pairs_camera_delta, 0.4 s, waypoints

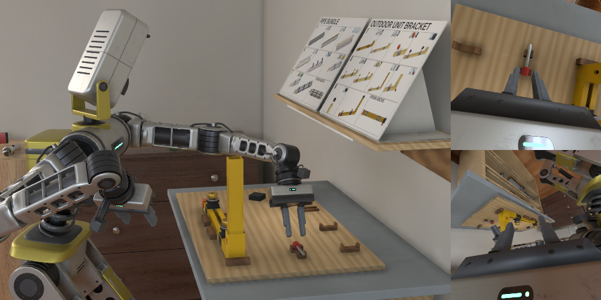R -185 149 1415, 21 53 82, -96 -5 28, 51. L 182 211 1693, 10 94 -32, -98 4 -17, 26. Base. Camera 1431, -1 -98 -21

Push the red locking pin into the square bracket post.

R: position x=+0 y=+0 z=+0 rotation rx=-0.1 ry=-0.1 rz=+0.1 | L: position x=+1 y=+19 z=-2 rotation rx=+0.5 ry=+0.6 rz=+0.1 | base forward=+0 left=+0 turn_left=+0.0
